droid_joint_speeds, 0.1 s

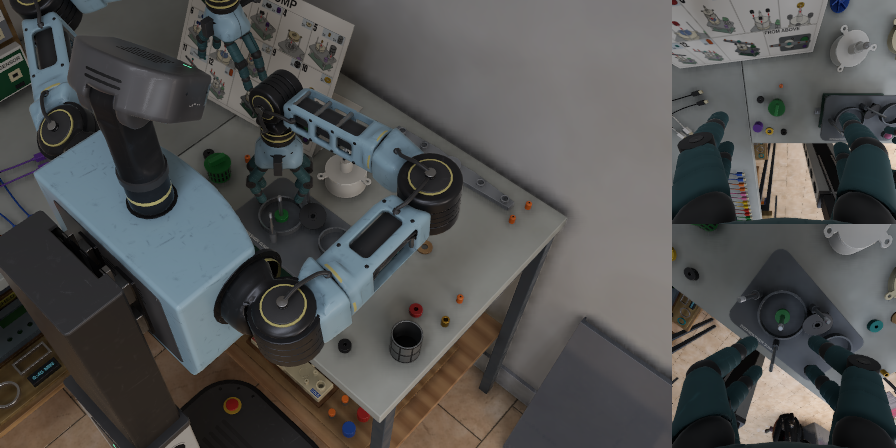R joints 95 8 -90 105 -81 90 -37, 322 57 191, -6 -1 -100, 70 -72 -3, 52, tips 19 -35 131, 19 33 132, -19 33 132, -19 -33 132. L joints 119 66 -100 112 -72 101 -43, 416 278 297, 0 0 -100, 0 -100 0, 112, tips 19 66 131, 19 -66 131, -19 -66 131, -19 66 131. Torso joints 749. Base. Camera -216 -598 1230, 43 41 -81, 69 -72 0

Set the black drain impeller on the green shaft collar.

[-0.10, 0.31, 0.02, -0.18, 0.19, 0.18, -0.39, 0.44, 0.000, 0.000, 0.000, 0.000, 0.000, 0.000, 0.000, 0.000, 0.000, 0.000, 0.000, 0.000, 0.00, 0.00, 0.00, 0.00, 0.00, 0.00, 0.00, 0.00, 0.000, 0.000, 0.000, 0.000, 0.000, 0.000, 0.000, 0.000, 0.000, 0.000, 0.000, 0.000, 0.000, 0.000, 0.000, 0.00]
